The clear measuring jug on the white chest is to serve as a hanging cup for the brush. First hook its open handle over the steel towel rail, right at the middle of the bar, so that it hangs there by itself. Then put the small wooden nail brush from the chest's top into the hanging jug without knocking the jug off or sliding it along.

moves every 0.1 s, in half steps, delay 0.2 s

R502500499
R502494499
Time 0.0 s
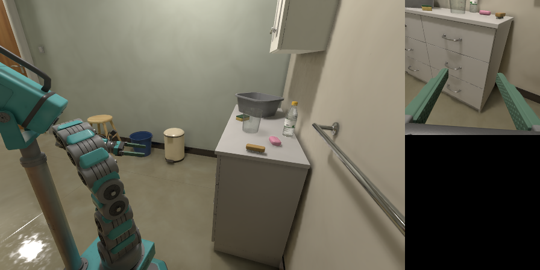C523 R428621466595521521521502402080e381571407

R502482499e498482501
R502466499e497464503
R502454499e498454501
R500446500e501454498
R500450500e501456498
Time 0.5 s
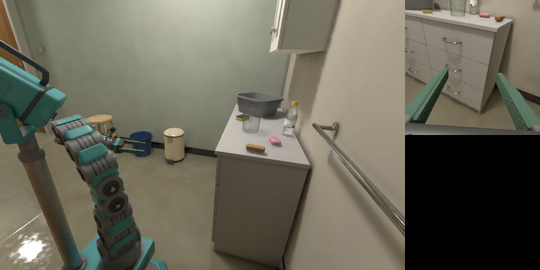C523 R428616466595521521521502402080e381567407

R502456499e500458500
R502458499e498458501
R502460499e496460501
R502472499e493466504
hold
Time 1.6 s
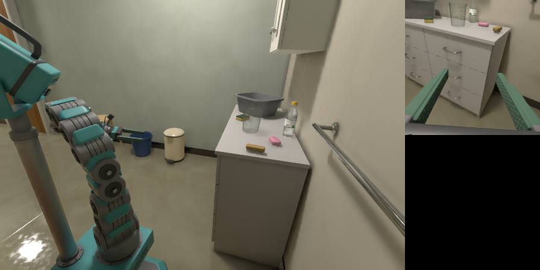C523 R428601466595521521521501402080e381550407

R557478517501498502500e528492490
R580470524499496504468e542488488
R594464529499496504500e544488485
R599462531501494504500e543488489
R599464533501494504500
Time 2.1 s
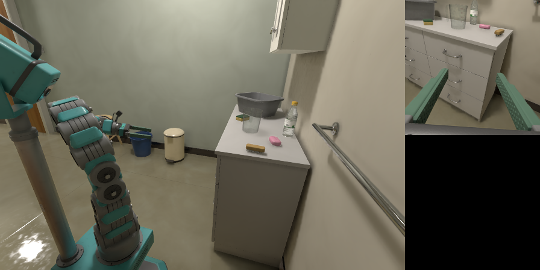C523 R440596470595523522522501402080e387549405

R599464533501494504500
R601466533501494504500
R601466533501492504500
R601468533501492504500
R601472533501494504500
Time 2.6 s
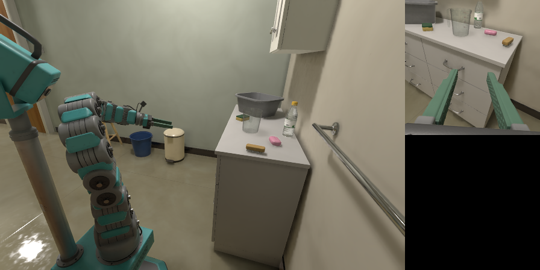C523 R466587480593527525525502403048e401545406

R601474533501494502500
R604474534501492502500e573492516
R604474534501492504500
R603476532501494504500
R601476533503494503500
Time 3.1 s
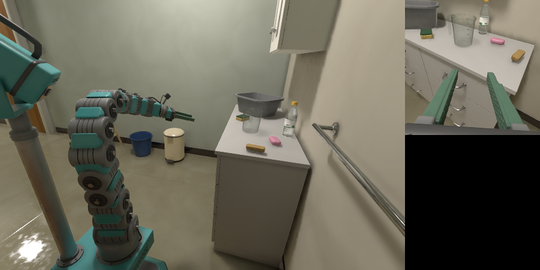C523 R494580489591530529530502405048e420542411

R604478534503494503500
R606482533501494502500
R606482533501494502500
R605482532501494502500
R605484532502494501500
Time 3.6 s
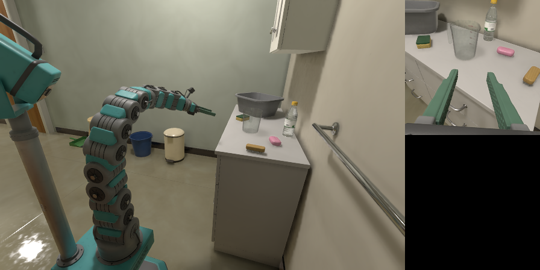C523 R522575499588534533534504406048e440541418

R603486532502494501500
R604488534502494501500
R606488533502494501500
R605492530501496502500
R593492527502496501500
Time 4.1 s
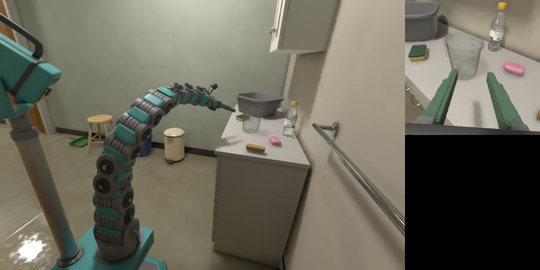C523 R550572509585538537538505408048e461547428

R583496526
R575494522502498499500e540536565
R569494521e541534561
R564496519502498499500e548542557
R558496518e553550553
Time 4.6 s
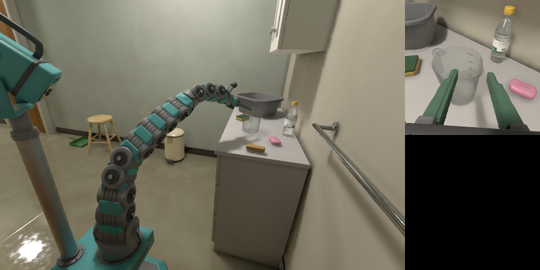C523 R574571516582541540541506409048e475557445

R548496515500498500500e551550539
R533498513e544542531
R516496506501498498500e523524514
Re506508505
R498494499
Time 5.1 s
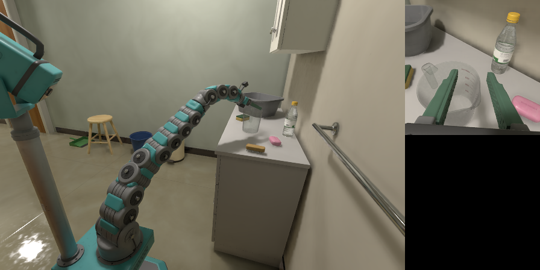C523 R588571521581542541543507410048e489569458

hold
hold
R498496499
R495494497
R495494497
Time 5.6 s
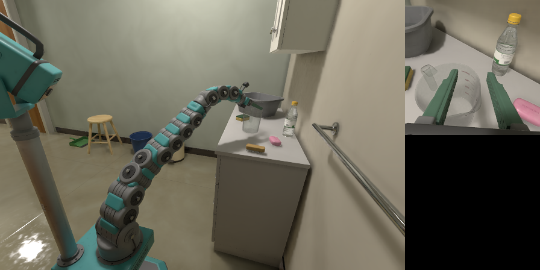C523 R589571522581541542543507410048e489570458

hold
hold
R504502499e509506502
R513510500e514506498
R521522500e522508496
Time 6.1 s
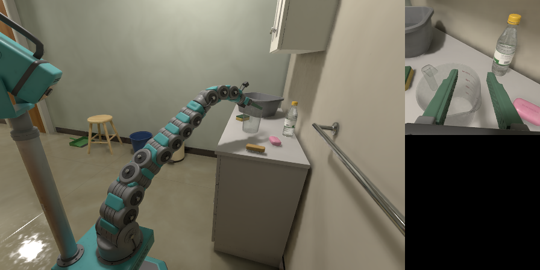C523 R589571521581541542543507410048e489569458

R526530503e525510493
R526538505e524514495
R524540503e520516498
R516528504e513514500
R509518502
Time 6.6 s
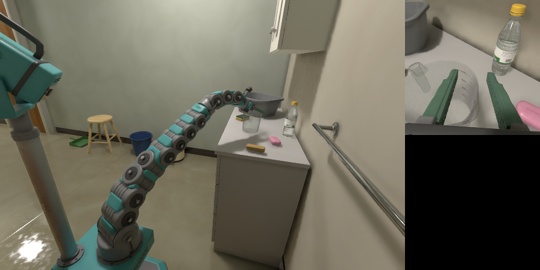C523 R595579523581541542543506410048e494572457

hold
R498502499
hold
R499498498500500500460
R499498498500500500460
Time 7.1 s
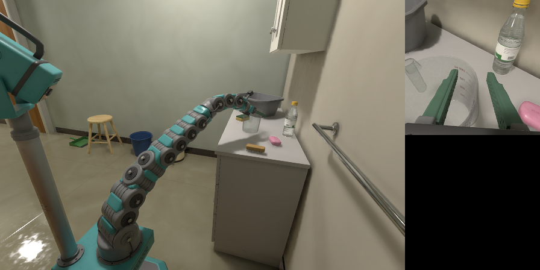C523 R597583523581540542543507410048e495573457

R498498499500500500460
hold
R498496499500500500460
R498498499500500500467
hold
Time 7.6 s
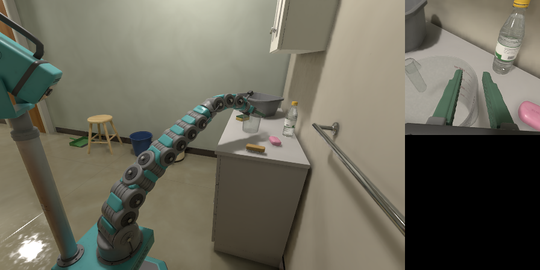C523 R597583523581541542543507410029e496573457

hold
hold
hold
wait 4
R501498498
hold
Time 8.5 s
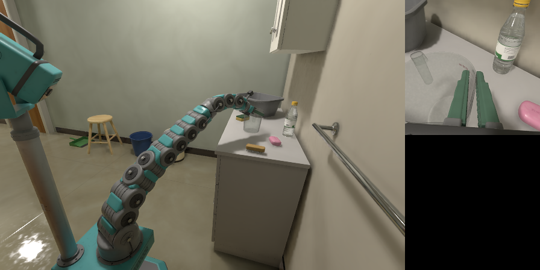C523 R597583523581541542543507410011e496573457

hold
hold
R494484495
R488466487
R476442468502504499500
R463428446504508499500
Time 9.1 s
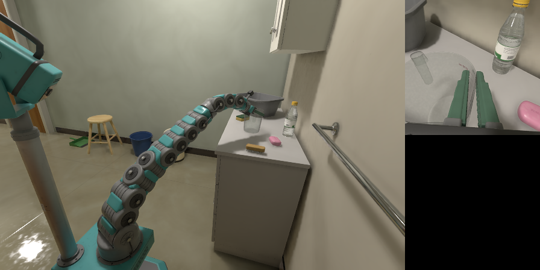C523 R597582523581541542543506410011e496573457

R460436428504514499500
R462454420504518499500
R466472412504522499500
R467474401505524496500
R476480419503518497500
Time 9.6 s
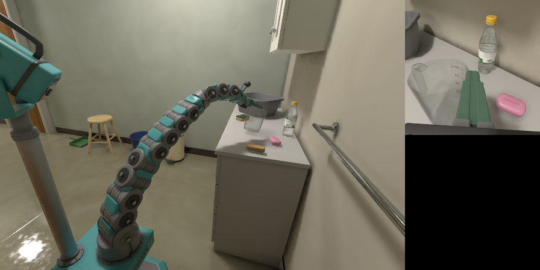C523 R590569510585539536536508407000e485557445

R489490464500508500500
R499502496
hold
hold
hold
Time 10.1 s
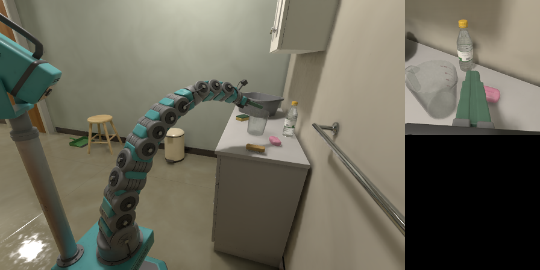C523 R585564493590536525523510403000e476549436

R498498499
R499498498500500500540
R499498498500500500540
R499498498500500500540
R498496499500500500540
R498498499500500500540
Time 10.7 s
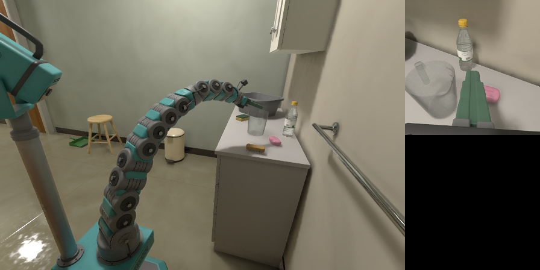C523 R585564493590536525523510403000e476549436

R498498499500500500537
hold
hold
hold
R499498498
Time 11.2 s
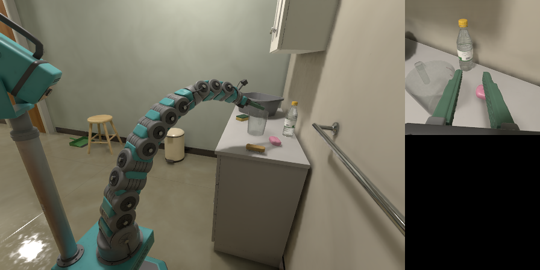C523 R585564493590537525523510403038e476549436

hold
hold
R504500505
R509506516499498502500
R518512532497494505500
R525512543496492507500
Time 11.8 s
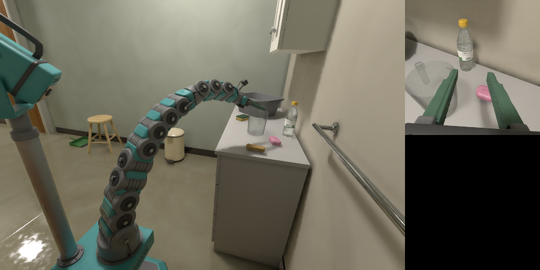C523 R585565494589537525523509403048e476550437

R525512543496494507500
R522514533496494507500
R517508530497494505500
R515502523497496503500e543554541
R510508520497498503500e547556532
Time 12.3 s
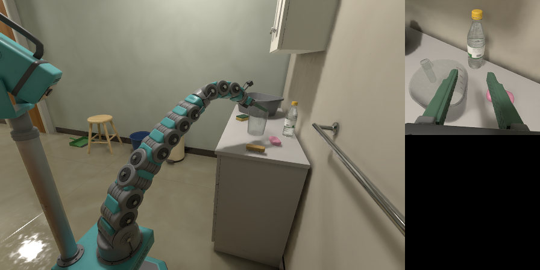C523 R592569504585545529529508404048e487559447

R505506511e534542517
R500502506e514518506
Re503506503
hold
R498498499500498500500
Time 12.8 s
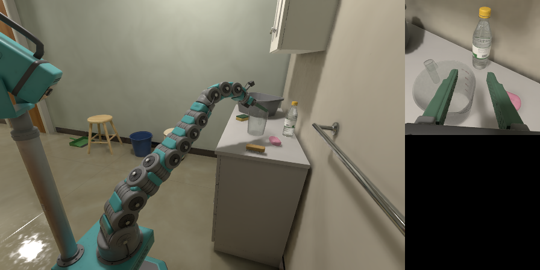C523 R593570508583547529530507405048e496570454

R498498499
hold
hold
hold
Re505512509
R496496499
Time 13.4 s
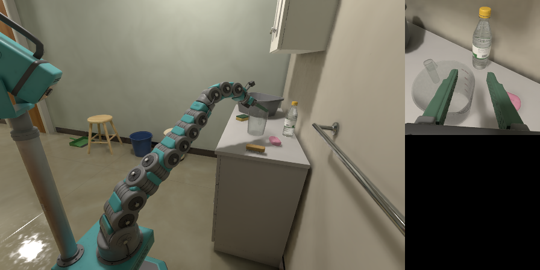C523 R594571508583547530531507405048e495569453

hold
hold
hold
R504506501
R511516503
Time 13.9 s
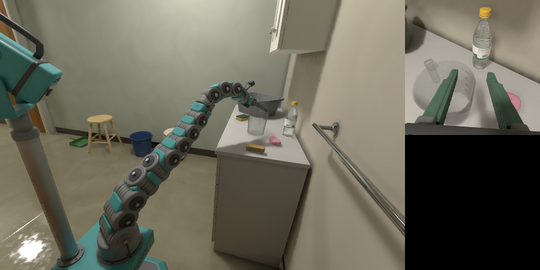C523 R594570508583547530531507405048e496570454

R519528507
R521534506
R521540508
R517538508502498499500
R512536505
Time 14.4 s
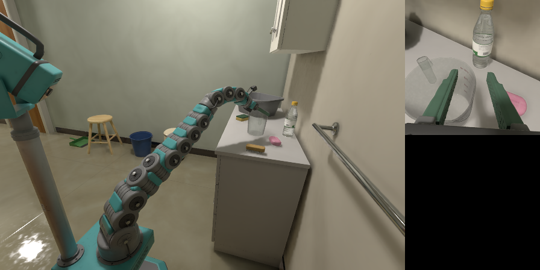C523 R598578510583547530530507405048e498572455

R507522502
R502508499
hold
hold
R498496499500500500460
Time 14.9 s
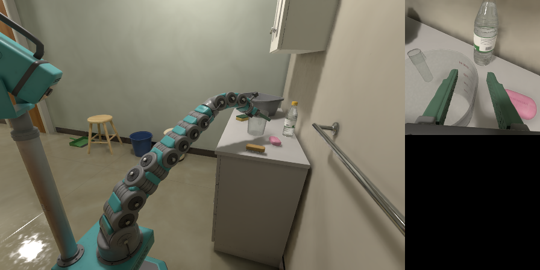C523 R601585511583547531531507405048e498572453

R498496499500500500460
R498496499500500500460
hold
R498498499499500498460
hold
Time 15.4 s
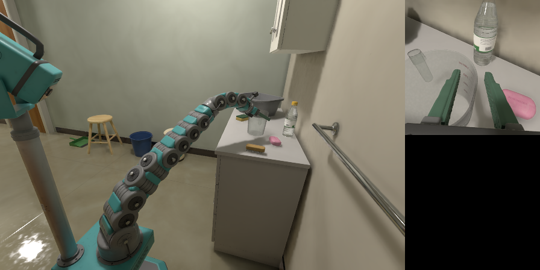C523 R601585511583547531531507405036e498572453

R498496499500500500500
hold
hold
hold
R498490499
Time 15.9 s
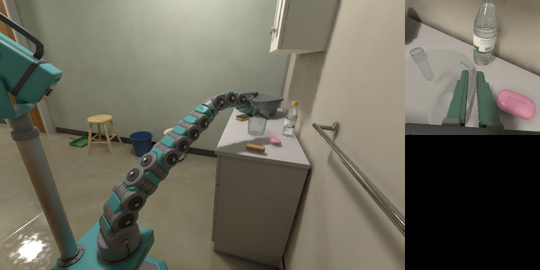C523 R601585511583547531531507405012e498572453

R494480495
R488466489
R485458484
R485466484
R488480489502502499500
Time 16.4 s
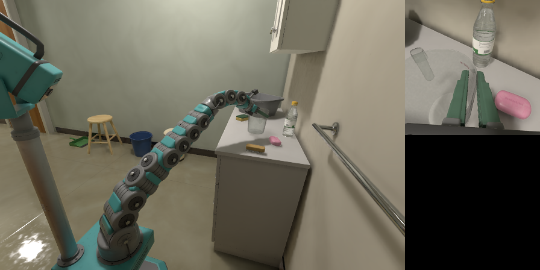C523 R600580510583547531531507405012e498571453

R494488493
hold
hold
hold
R491486490500502500500
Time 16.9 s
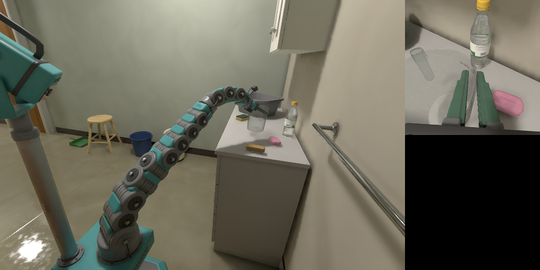C523 R598577508583547530530507405012e496569452

R483474478502504499500
R472466456504510499500
R465464437504516499500
R460464422503520497500
R463468409505522494500
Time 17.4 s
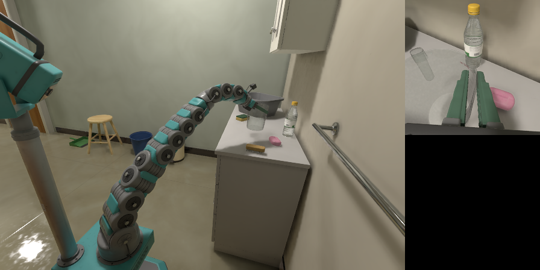C523 R595572501585545526525508404012e491562448

R465474396505524494500
R464472394505526494500
R464474394505528494500
R466478391502528493500
R468476391503530491500
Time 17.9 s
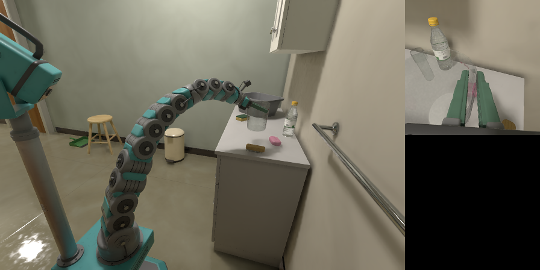C523 R585564475592539508504511401012e474548434

R468476391503530491500
R466476391503530491500
R466478391503530489500
R468478391502530487500
R468480391502532485500
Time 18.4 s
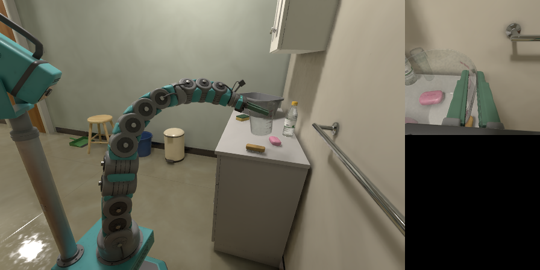C523 R576558445594530484479514403012e458543427

R466474391504532484500
R466480391502530485500e469514509
R468480391501528483500
R468478393503528482500
R468482393501528483500
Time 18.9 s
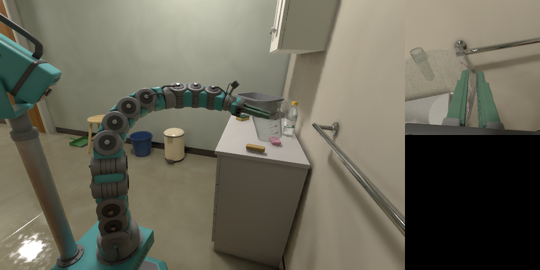C523 R568553415589517459456520413012e447545427

R468480393501528483500
R466480393503526482500
R468484393503524480500
R470486390501522481500
R470486392501522481500
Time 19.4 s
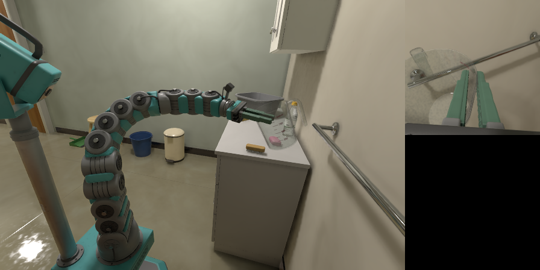C523 R559548385578504438440531426012e443549427

R472488391501520483500
R474494391501518483500
R478498392501516483500
R485502400501514483500
R491506419500510487500
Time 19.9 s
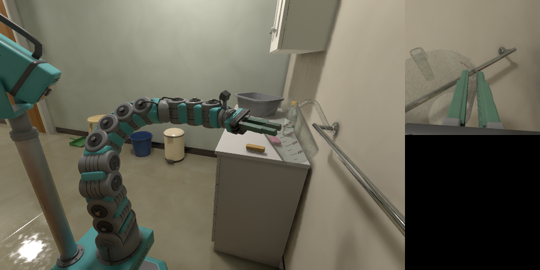C523 R552546355565492425434542438012e447555426

R499508446500506494500
R500506471
R499502490
hold
hold
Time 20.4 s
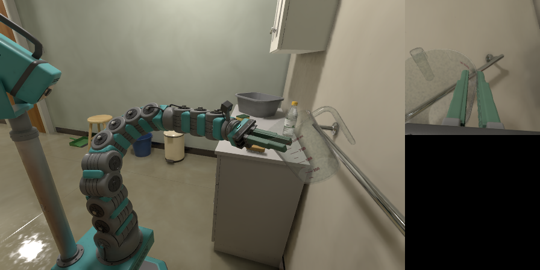C523 R551547339559488420433547443012e456560424

R500500500
hold
hold
R502502499
hold
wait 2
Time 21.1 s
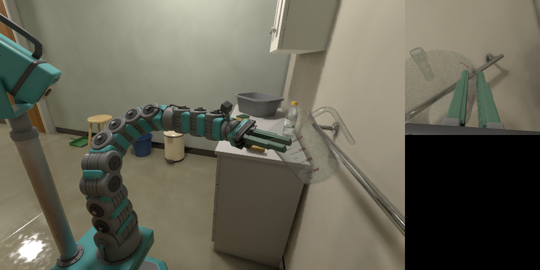C523 R551548339559488420433547443012e456560424

R508508498
R517518495500498500500
R525530493501498502500
R530536489
R534540488499500504500
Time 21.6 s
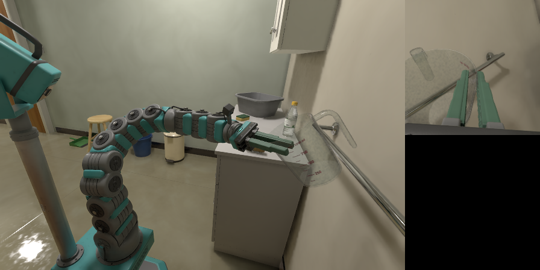C523 R553550339560488421433547442012e458562424

R536544487500500506500
R536544487502500508500
R533544486504500507500
R528542490504498507500
R523538493504498507500
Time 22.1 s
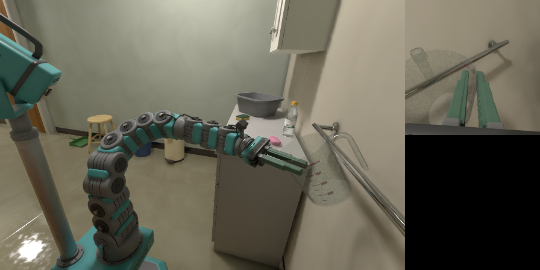C523 R561560336560491421431544442012e467567422

R517532493504500505500
R513524494501500504500
R506512498501500502500
hold
hold
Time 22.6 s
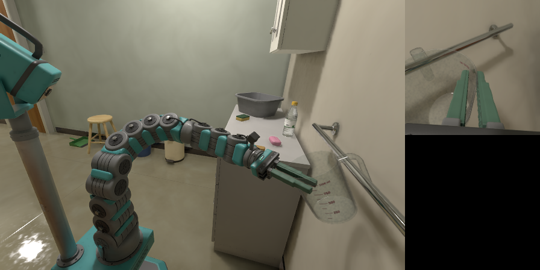C523 R569572334561498421428540443012e473569420

hold
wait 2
R498496499
R498494499
hold
hold
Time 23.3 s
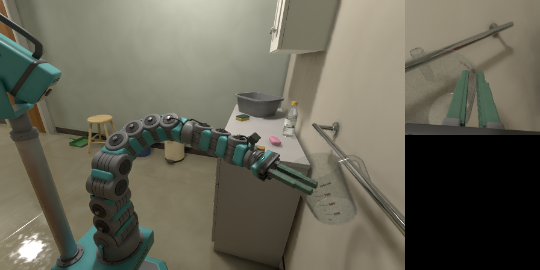C523 R569572334561498421428540443012e473569420

R498498501
hold
R498500501
R498504501
R498506501
R498508501
R499508498
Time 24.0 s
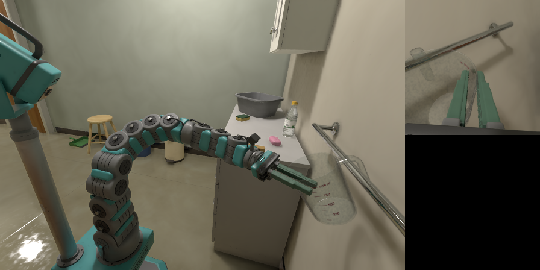C523 R569573334561498421428540443012e473569420

R499508498
R498508499
R498510499
R499496498501500502500
R498494499
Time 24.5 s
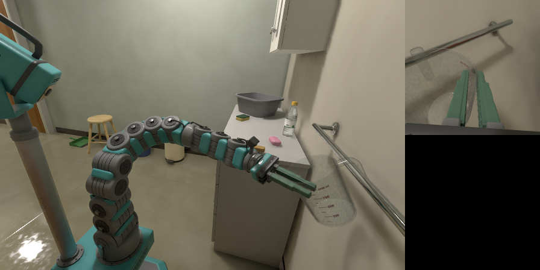C523 R569575334561497421429542443012e474572421

hold
hold
hold
hold
R498498501501500502530
hold
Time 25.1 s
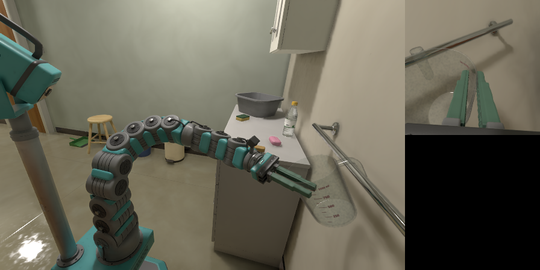C523 R569574334561498421428541443012e474571421

R499500498
R499500498
hold
hold
hold
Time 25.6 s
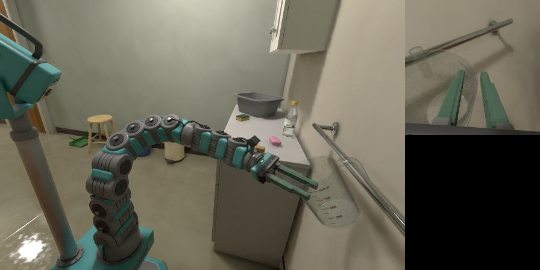C523 R569574334561498421428540444031e474570420

hold
R494492502499500498500
R487482504499500496500
R478468509498500494500
R466452512497500490500
R464450511497500490500
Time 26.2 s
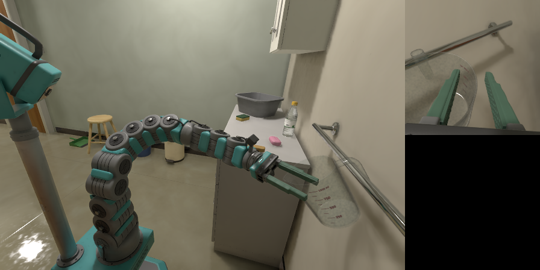C523 R568573334561497421429541443042e473570421

R471462508498500492500
R485476505
hold
R498496501499500498500
hold
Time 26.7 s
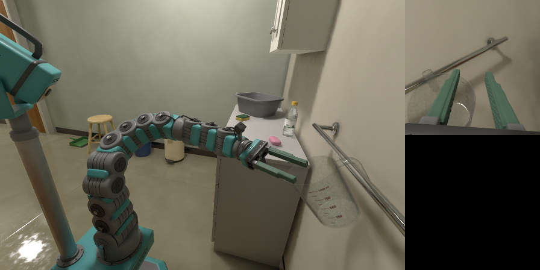C523 R560562336561492421432545442042e465568423

hold
R498500515501500502500
R498502534499500504500
R496506564501498512500
R496510587504494520500
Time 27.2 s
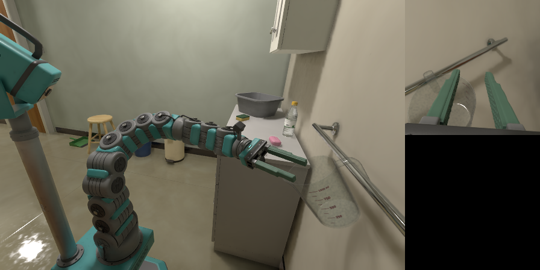C523 R560562338561492421432545442042e465568424

R496514601505490526500
R498518605508490529518
R498522607508490529500
R500524606507488529500
R501524608507486531500
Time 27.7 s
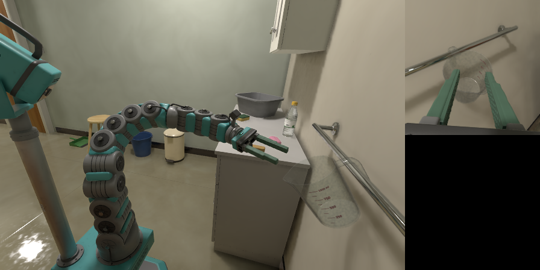C523 R559565361566506425428534439042e453556426

R503524608509484531500
R504526607508484529500
R505528609508484529500
R505532609508482529500
R507528608510480526500
